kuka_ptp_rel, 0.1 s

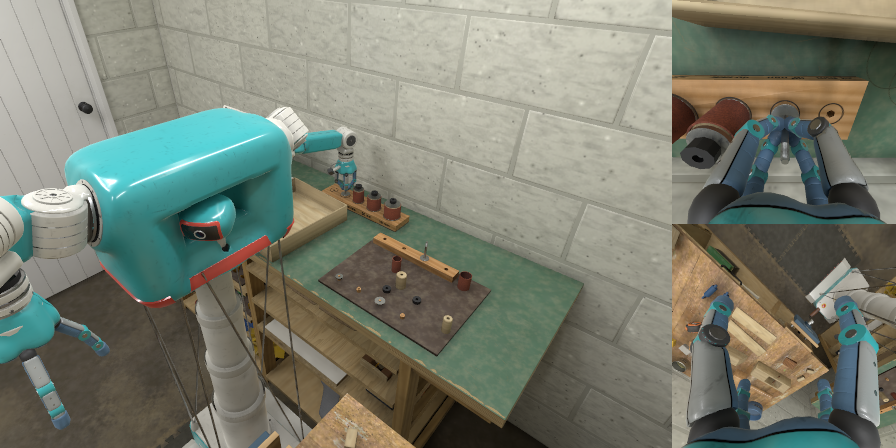R joints 85 105 -59 127 115 -101 -43, 298 -379 454, 1 -9 -100, 2 100 -9, 126, tips 0 -73 123, 72 0 123, 0 72 123, -72 0 123. L joints -51 32 61 75 60 -83 -29, -160 740 67, 0 0 -100, -71 -71 0, 3, tips 0 9 123, 7 0 123, 0 -8 123, -10 0 123. Torso joints 625. Base. Camera 775 -360 901, -55 61 -58, 75 66 -1

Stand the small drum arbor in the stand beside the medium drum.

L: PTP_REL {A1 0.09, A2 -0.05, A3 -0.10, A4 -0.07, A5 -0.07, A6 0.11, A7 -0.01}
L: GRIP(0.0)
